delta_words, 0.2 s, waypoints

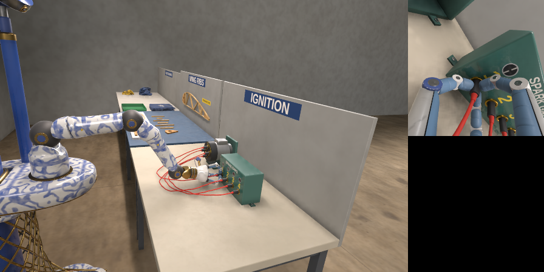R 128 576 1161, 92 18 35, 39 -48 -78, 11, tips 0 -13 131, 12 8 131, -11 7 131. Base. Camera 625, 2 30 95, 100 -7 0

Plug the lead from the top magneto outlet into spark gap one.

R right 11 down 1 away 3 tipaway 0 open 3t500521482i472483470m527484470 B500500500
